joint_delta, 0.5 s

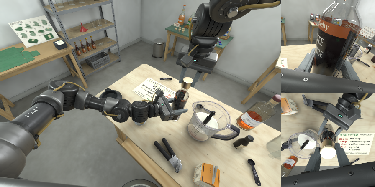R joints 130 18 -115 108 -67 32 -158, 483 -141 375, -1 0 -100, 40 92 0, 34. L joints 67 15 -108 105 18 -23 -115, 487 -157 219, 36 -92 -17, -93 -37 1, 56. Torso joints 919. Base. Head 5 49. Camera 129 7 693, 66 6 -75, 9 -100 0

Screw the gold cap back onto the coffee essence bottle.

R494498488509517487511493 L501501500504500498500492 B500500500
